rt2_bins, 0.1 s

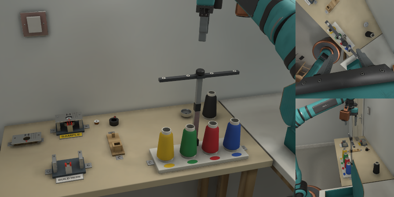R 573 -111 421, 0 0 -100, 70 -72 0, 70. Camera -184 581 734, 74 -48 -47, -54 -84 1

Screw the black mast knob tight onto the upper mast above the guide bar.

1 128 128 128 128 128 128 92
